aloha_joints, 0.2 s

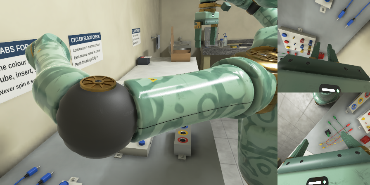R joints 143 35 -94 108 -93 122 -147, 391 -129 314, 0 0 -100, 0 100 0, 110. L joints 115 82 -94 99 131 -101 -3, 487 454 146, 22 -18 -96, 77 63 6, 25. Torso joints 255. Base. Camera -27 655 397, 69 -65 -32, -69 -72 -5
[2.005, 1.434, -1.637, 1.729, 2.281, -1.762, -0.045, 0.23, 2.494, 0.607, -1.636, 1.885, -1.624, 2.123, -2.564, 1.00, 0.255, 0.000, 0.000, 0.000]

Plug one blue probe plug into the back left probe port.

[1.908, 1.414, -1.625, 1.484, 2.346, -1.679, -0.517, 0.23, 2.494, 0.606, -1.637, 1.884, -1.624, 2.124, -2.565, 1.00, 0.255, 0.000, 0.000, 0.000]
